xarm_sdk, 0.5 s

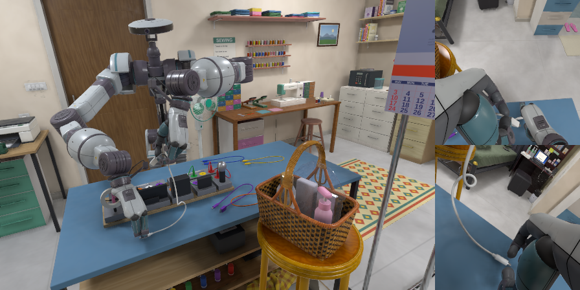R 906 -73 20, -1 0 -100, 94 35 -1, 9, tips 24 37 133, 26 79 136, 8 54 93. L 883 17 274, -20 -59 -78, -79 -38 48, 0, tips 24 -49 133, 27 -70 135, 9 -55 82. Base. Camera 1617 83 576, -92 16 -35, 19 98 -4
right.set_servo_cartesian([905.7, -72.8, 20.3, -179.2, -0.4, 110.5])
right.set_gripper_position(64)
right.move_thumb(24.0, 37.1, 133.1)
right.move_index(26.1, 78.9, 135.5)
right.move_middle(8.1, 54.1, 92.9)
left.set_servo_cartesian([882.8, 17.0, 273.6, 148.2, -23.0, -50.7])
left.set_gripper_position(0)
left.move_thumb(24.1, -48.7, 133.2)
left.move_index(27.2, -69.7, 135.4)
left.move_middle(8.8, -55.1, 82.3)
base.move(0.0, 0.0, 0.0)

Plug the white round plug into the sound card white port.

right.set_servo_cartesian([911.0, -68.2, 17.2, -179.7, -0.5, 111.0])
right.set_gripper_position(61)
right.move_thumb(24.3, 36.8, 133.0)
right.move_index(26.1, 78.8, 135.4)
right.move_middle(8.5, 54.1, 92.5)
left.set_servo_cartesian([882.7, 16.8, 273.9, 148.3, -23.0, -50.7])
left.set_gripper_position(4)
left.move_thumb(25.0, -52.6, 131.7)
left.move_index(27.5, -66.6, 133.7)
left.move_middle(8.9, -55.1, 81.7)
base.move(0.0, 0.1, 0.0)
